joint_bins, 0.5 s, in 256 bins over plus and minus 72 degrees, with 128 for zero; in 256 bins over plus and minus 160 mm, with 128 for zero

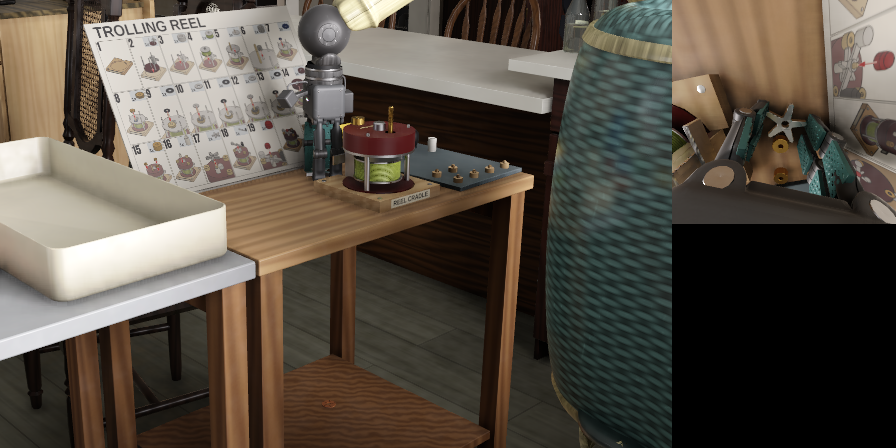R joints 132 26 40 105 -56 -58 -4, 726 -113 18, 1 0 -100, 84 -54 1, 50. Torso joints 438. Camera -363 1101 473, 62 -71 -33, -75 -66 1

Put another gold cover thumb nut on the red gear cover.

127 124 129 126 130 129 130 95 128
